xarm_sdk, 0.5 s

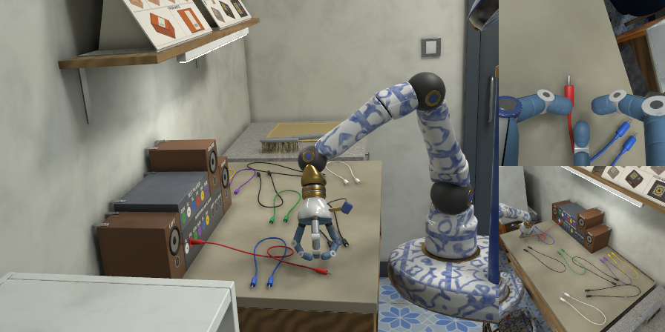R 357 365 37, -14 55 -82, 73 62 29, 24, tips 0 -20 132, 18 10 133, -17 10 133. Base. Camera 29 1586 687, 35 -89 -30, -94 -34 -8
arm.set_servo_cartesian([356.7, 364.9, 37.0, 160.8, -29.2, 139.6])
arm.set_gripper_position(146)
arm.move_thumb(0.0, -20.3, 132.3)
arm.move_index(17.5, 10.1, 133.0)
arm.move_middle(-17.4, 9.9, 133.1)
base.move(0.0, 0.0, 0.0)

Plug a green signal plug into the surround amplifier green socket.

arm.set_servo_cartesian([356.7, 365.1, 53.4, 160.8, -29.3, 139.6])
arm.set_gripper_position(148)
arm.move_thumb(0.0, -20.6, 132.3)
arm.move_index(17.6, 10.1, 132.9)
arm.move_middle(-17.9, 9.9, 132.7)
base.move(0.2, 0.0, 0.0)
